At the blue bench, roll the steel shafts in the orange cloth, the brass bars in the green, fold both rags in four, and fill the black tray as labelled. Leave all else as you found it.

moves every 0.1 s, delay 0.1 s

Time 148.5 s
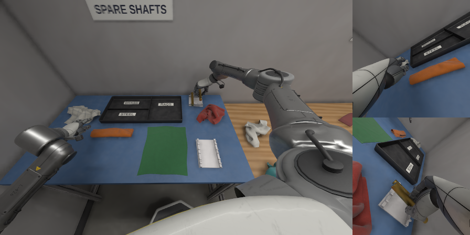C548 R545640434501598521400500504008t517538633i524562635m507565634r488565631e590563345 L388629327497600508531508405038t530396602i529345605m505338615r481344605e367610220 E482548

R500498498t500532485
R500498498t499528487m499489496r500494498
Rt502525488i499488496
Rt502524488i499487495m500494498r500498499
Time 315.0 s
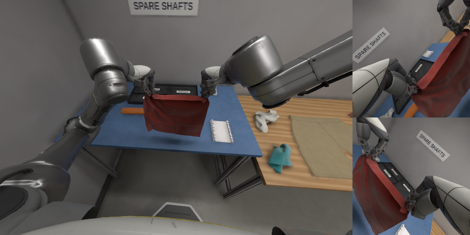C548 R530573345501599517472484595000t518547631i526552635m505549635r488551631e607478286 L472576353501598519459517410000t517458635i525445636m508446635r489448632e405598316 E505548

Rt503529484 Lt506456476
Rt503529484 Lt506456476
Rt503529484 Lt506456476
Rt503529484 Lt506456476 B499500500
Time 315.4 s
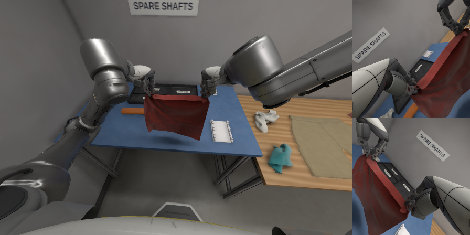C548 R530572345501599517472484595000t518547631i526552635m505549635r488551631e607478286 L472576353501598519459517410000t517458635i525445636m508446635r489448632e406598316 E505548

Rt503529484 Lt506456476 B490500500
R500499498t503529484 Lt506456476 B475500500
Rt503529484 Lt506456476 B461500501
Rt503529484 Lt506456476 B456500501
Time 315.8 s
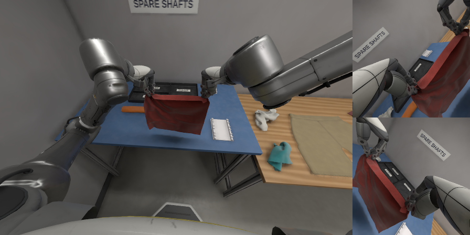C549 R529573344501599516472485595000t518547631i526552635m505549635r488552631e607478283 L472576352501598518459517410000t517458635i525445636m508446635r489448632e405598313 E505548

Rt503529484 Lt506456476 B460500500
Rt503529484 Lt506456476 B475500500
Rt503529484 Lt506456476
Rt503529484 Lt506456476
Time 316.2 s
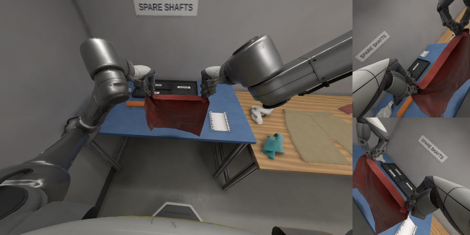C548 R530572347501598518472483595000t518547631i526552635m505549635r488551631e607479290 L472575355501598519459518411000t517458635i525445636m508446635r489448632e406599320 E505548

Rt503529484 Lt506456476
Rt503529484 Lt506456476
Rt503529484 Lt506456476
Rt503529484 Lt506456476
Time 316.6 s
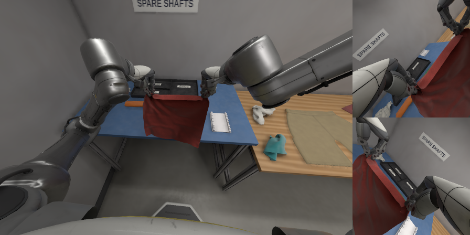C549 R530573345501599516472484595000t518547631i526552635m505549635r488551631e607478285 L472576353501598518459517410000t517458635i525445636m508446635r489448632e405598315 E505548

Rt503529484 Lt506456476
Rt503529484 Lt506456476
Rt503529484 Lt506456476
Rt503529484 Lt506456476
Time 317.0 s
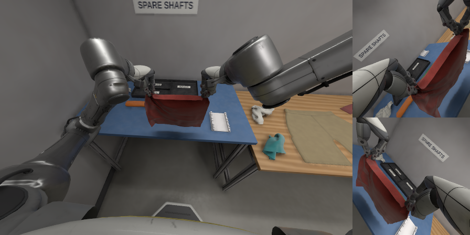C548 R530573346501599516472484595000t518547631i526552635m505549635r488551631e607478286 L472576354501598518459517410000t517458635i525445636m508446635r489448632e406598316 E505548

Rt503529484 Lt506456476
Rt503529484 Lt506456476
Rt503529484 Lt506456476
Rt503529484 Lt506456476
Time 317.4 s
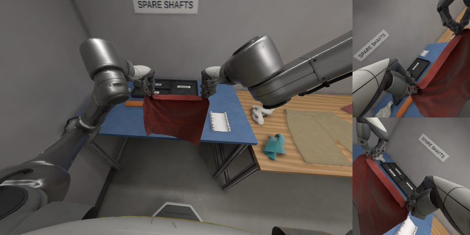C548 R530572345501599517472484595000t518547631i526552635m505549635r488551631e607478286 L472576353501598519459518411000t517458635i525445636m508446635r489448632e406598316 E505548

Rt503529484 L500500500t506456476
R500501500t503529484 L500501500t506456476
R500502500t503529484 L500502499t506456476
R500503500t503529484 L500503498499500500500t506456476e492497498
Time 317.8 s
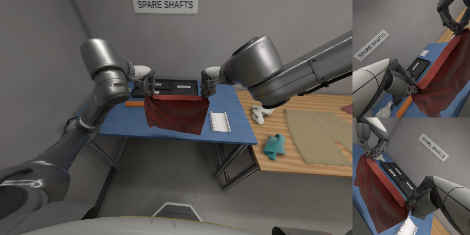C548 R530573346501599517472484595000t518547631i526552635m505549635r488551631e607479286 L472577354501598519459517410000t517458635i525445636m508446635r489448632e405599315 E505548

R501505501499500500500t503529484 L500505498t506456476e488495497
R500507502t503529484 L500507499499500500500t506456476e487496495
R500508503t503529484 L500509499499500500500t506456476e488498494
R501509504499500500500t503529484 L499510499498500500500t506456476e488498494
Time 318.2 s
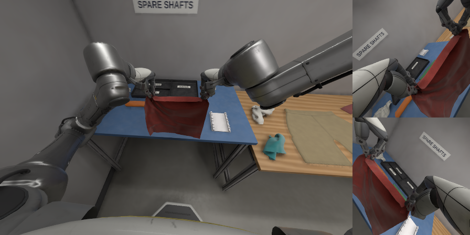C548 R530576347501599516472485595000t518547631i526552635m505549635r488551631e607481289 L472580354501599517459516410000t517458635i525445636m508446635r489448632e401597314 E505548

R501509503t503529484 L500510499t506456476e488498495
R501508503t503529484 L500508499499500500500t506456476e489497495
R501506502t503529484 L500506498499500500500t506456476e490496496
R501505501499501500500t503529484 L500505499t506456476e491495497
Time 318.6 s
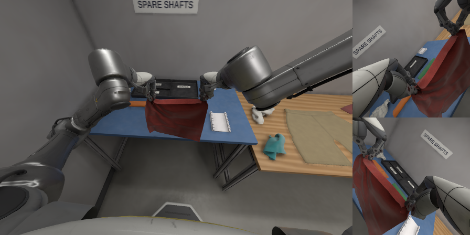C548 R530579348501599514472486595000t518547631i526552635m505549635r488551631e606483291 L472583353501599515459514410000t517458635i525445636m508446635r489448632e397596312 E505548

R500503500t503529484 L500504499499500500500t506456476e490494498
R500502500t503529484 L500502499t506456476e490491499
Rt503529484 Lt506456476e493494499
R501500499t503529484 Lt506456476
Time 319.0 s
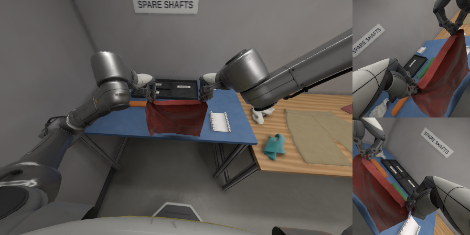C548 R530581349501599513473487595000t518547631i526552635m505549635r488551631e606483293 L472585354501599514459513410000t517458635i525445636m508446635r489448632e393593312 E505548

Rt503529484 L500500498t506456476
Rt503529484 Lt506456476
Rt503529484 Lt506456476
Rt503529484 Lt506456476
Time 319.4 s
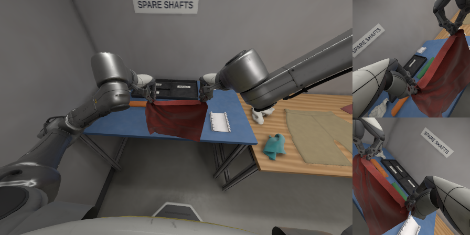C548 R530581349501599513473487595000t518547631i526552635m505549635r488551631e606484293 L472585353501599514459513410000t517458635i525445636m508446635r489448632e392593311 E505548

Rt503529484 Lt506456476
Rt503529484 Lt506456476
Rt503529484 Lt506456476
Rt503529484 Lt506456476
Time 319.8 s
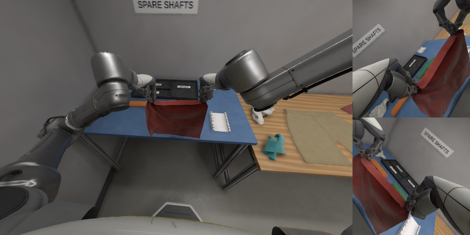C548 R530581349501599513473487595000t518547631i526552635m505549635r488551631e606484293 L472585353501599514459513410000t517458635i525445636m508446635r489448632e393593311 E505548

Rt503529484 Lt506456476
Rt503529484 Lt506456476
Rt503529484 Lt506456476
Rt503529484 Lt506456476
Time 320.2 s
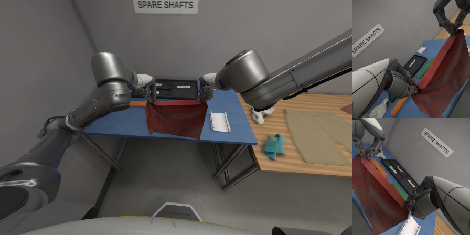C548 R530581349501599513473487595000t518547631i526552635m505549635r488551631e606484293 L472585353501599514459513410000t517458635i525445636m508446635r489448632e393593311 E505548

Rt503529484 Lt506456476
Rt503529484 Lt506456476
Rt503529484 Lt506456476
Rt503529484 Lt506456476
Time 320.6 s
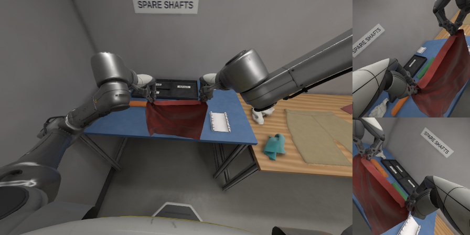C548 R530581349501599513473487595000t518547631i526552635m505549635r488551631e606484293 L472585353501599514459513410000t517458635i525445636m508446635r489448632e393593311 E505548

Rt503529484 Lt506456476
Rt503529484 Lt506456476
Rt503529484 Lt506456476
Rt503529484 Lt506456476
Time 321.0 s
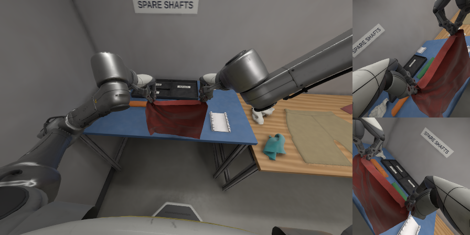C548 R530581349501599513473487595000t518547631i526552635m505549635r488551631e606484293 L472585353501599514459513410000t517458635i525445636m508446635r489448632e393593311 E505548

Rt503529484 Lt506456476
Rt503529484 Lt506456476
Rt503529484 Lt506456476
Rt503529484 Lt506456476
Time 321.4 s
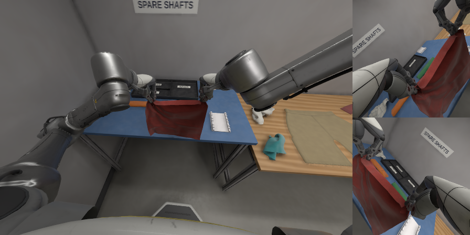C548 R530581349501599513473487595000t518547631i526552635m505549635r488551631e606484293 L472585353501599514459513410000t517458635i525445636m508446635r489448632e393593311 E505548

Rt503529484 Lt506456476
Rt503529484 Lt506456476
Rt503529484 Lt506456476
Rt503529484 Lt506456476
Rt503529484 L500499499t506456476
R501500500t503529484 L500499500t506456476e496496500
R501501501t503529484 L500500501t506456476e493492500
R501502503t503529484 L501502504t506456476e493491500
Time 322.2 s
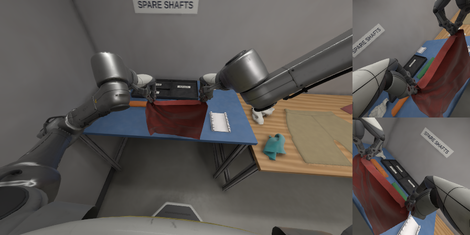C548 R530581350501599513473487595000t518547631i526552635m505549635r488551631e606484293 L472585354501599514459513410000t517458635i525445636m508446635r489448632e391591311 E505548

R501503505t503529484 L500504506499500500500t506456476e493493499
R501504508499500500500t503529484 L501505508t506456476e496497499
R501506510t503529484e502511509 L501505509499500500500t506456476
R501507511499500500500t503529484e505514510 L501506511499500500500t506456476
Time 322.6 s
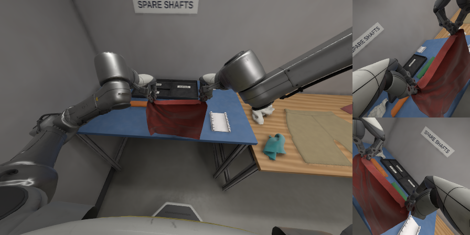C548 R530583352501599513473488596000t518547631i526552635m505549635r488551631e605485294 L472587356501599513459512410000t517458635i525445636m508446635r489448632e389589311 E505548

R502507511499500500500t503529484e505515510 L501507511499500500500t506456476
R502507512499500500500t503529484e501511510 L502508511499500500500t506456476
R502508512499500500500t503529484e499510510 L502509511t506456476
R502511512t503529484e498510510 L501510513t506456476
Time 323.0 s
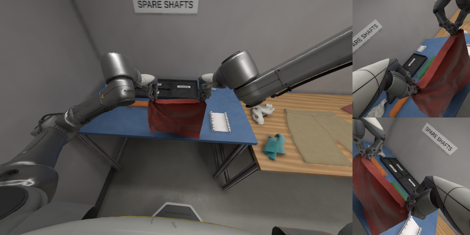C548 R530586358501599511473490596000t518547631i526552635m505549635r488551631e606491299 L473590362500599511459510409000t517458635i525445636m508446635r489448632e390590311 E505548

R502512513t503529484 L501511513500500500500t506456476
R501513513t503529484e502518513 L501513514t506456476
R502513514500500501500t503529484e506523513 L501514514t506456476
R502514514t503529484e504522513 L501514514500500500500t506456476
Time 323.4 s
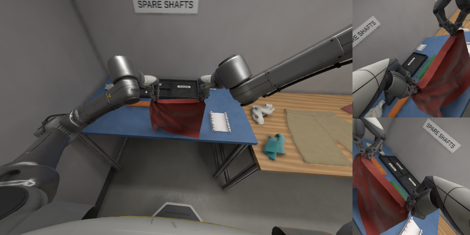C548 R531591363501599510473491596000t518547631i526552635m505549635r488551631e606494302 L473595367501599510459509409000t517458635i525445636m508446635r489448632e391592311 E505548

R503514514500500500500t503529484 L502513514t506456476
R502513514t503529484 L502513514500500500500t506456476
R501514514500500500500t503529484 L501514514t506456476e510512499
R501514514t503529484 L501514514t506456476e511513499
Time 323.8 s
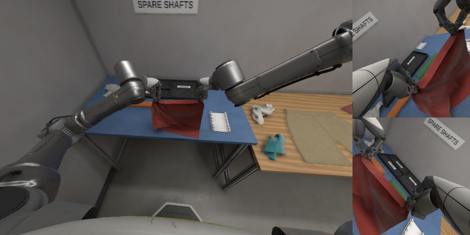C548 R531598370501600509473491596000t518547631i526552635m505549635r488551631e606503307 L474602374500600509459509409000t517458635i525445636m508446635r489448632e394596310 E505548

R502514514t503529484 L501514514500500500500t506456476
R502513514500500500500t503529484 L502513514t506456476
R502514514t503529484 L501513515t506456476
R502514515t503529484 L501513514t506456476
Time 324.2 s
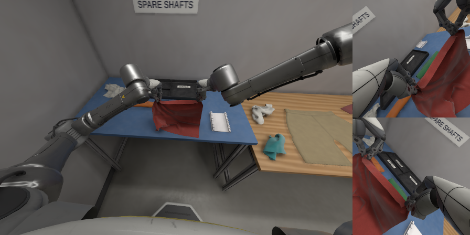C548 R532604376501600509473492596000t518547631i526552635m505549635r488551631e604508311 L474608380500600509459508409000t517458635i525445636m508446635r489448632e396598310 E505548

R502514514500500501500t503529484 L501513514500499500500t506456476
R502513514t503529484 L502513514t506456476
R503514514500500500500t503529484e493513509 L502513514500500500500t506456476
R502514514t503529484e490512510 L502514514t506456476
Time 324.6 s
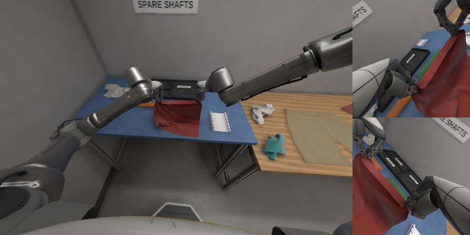C548 R532610383501600508473492596000t518547631i526552635m505549635r488551631e603514314 L475614387500600508459507409000t517458635i525445636m508446635r489448632e399600311 E505548

R501514514500500500500t503529484 L501514514t506456476
R501513514t503529484 L501513514500500500500t506456476
R502513514500500500500t503529484 L501513514t506456476
R502514514t503529484 L501513515t506456476
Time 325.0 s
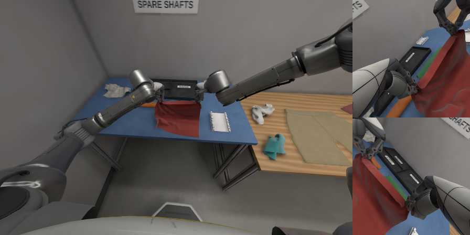C548 R533616389501600507473493596000t518547631i526552635m505549635r488551631e600519318 L475620393500600507459507409000t517458635i525445636m508446635r489448632e402601312 E505548

R502513514t503529484 L502514514t506456476
R502513514t503529484 L502513514t506456476
R502512513500500500500t503529484 L501513513500500500500t506456476
R502511511t503529484 L501510511t506456476
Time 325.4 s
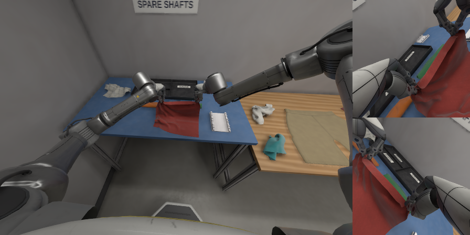C548 R533621394501600507473494596000t518547631i526552635m505549635r488551631e598523320 L475625399500600507459506409000t517458635i525445636m508446635r489448632e404601312 E505548

R501509508t503529484 L501508508t506456476
R501505505t503529484 L501504505t506456476
R501502502t503529484 L500502502t506456476
R501500500t503529484 L500500500t506456476
